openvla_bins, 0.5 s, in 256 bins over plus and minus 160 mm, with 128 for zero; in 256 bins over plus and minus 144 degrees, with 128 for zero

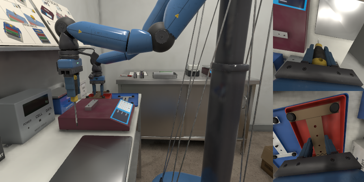R -263 18 1164, 1 97 25, -100 1 2, 40. L -235 4 631, 1 97 25, -7 25 -97, 32. Base. Camera 363, -1 -97 -25

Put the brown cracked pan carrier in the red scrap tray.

127 129 128 128 128 128 81 128 128 128 128 128 128 0 128 128 128
